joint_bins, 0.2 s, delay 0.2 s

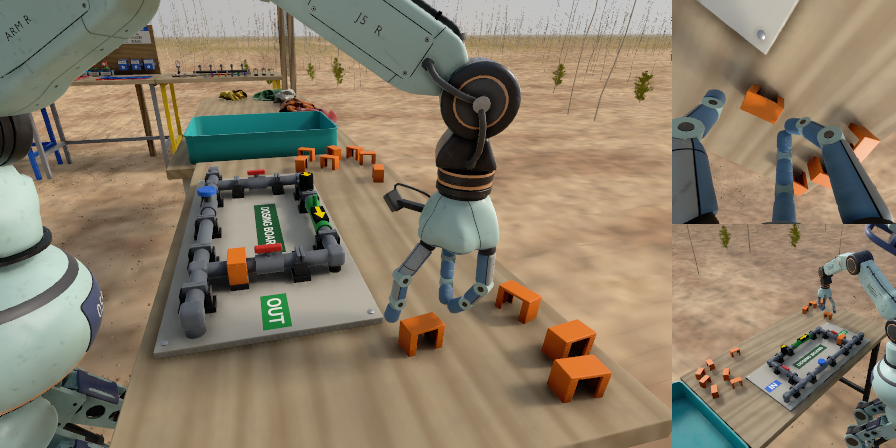R joints 38 45 70 7 58 -32, 475 -380 888, 0 1 -100, 99 -16 0, 49, tips 0 -78 146, 8 5 147, -8 5 146. Torso joints 251. Base. Camera 150 -676 1197, 43 79 -43, 88 -48 -1

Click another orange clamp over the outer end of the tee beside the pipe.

127 131 128 128 125 126 89 128 128 128 128 128 128 128 128 128 128 128 128 128
